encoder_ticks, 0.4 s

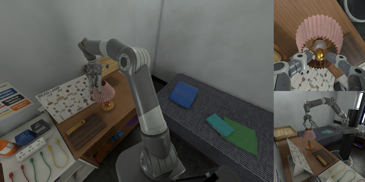R joints 8 40 34 70 -48 91 -160, 698 127 1106, 0 0 -100, -92 38 0, 32, tips 0 -28 176, 30 124 157, 0 26 178, -30 125 157. Torso joints 779. Base. Camera 12 122 1649, 62 -29 -73, -43 -90 0
2144,2504,2431,2841,1497,3082,222,32,0,-28,176,30,124,157,0,26,178,-30,125,157,779,0,0,2048

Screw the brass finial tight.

2143,2504,2430,2841,1497,3082,225,17,0,-21,175,30,124,157,0,19,178,-30,125,157,779,0,0,2048
